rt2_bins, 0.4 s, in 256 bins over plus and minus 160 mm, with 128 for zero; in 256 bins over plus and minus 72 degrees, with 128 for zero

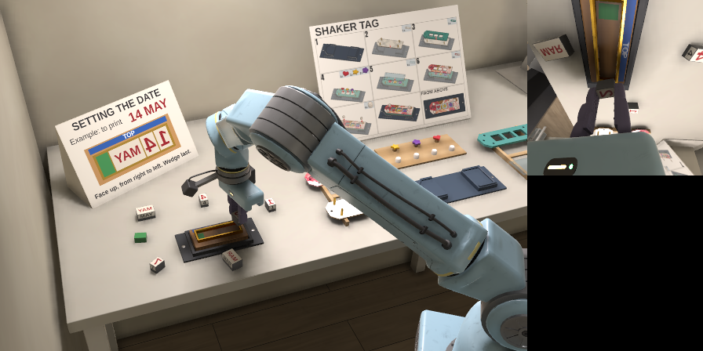R 573 -254 61, -1 1 -100, 77 -64 -2, 23. Base. Camera 262 666 885, 21 -77 -60, -97 -26 0

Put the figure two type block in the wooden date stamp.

0 131 130 124 127 128 104 208 128 128 128
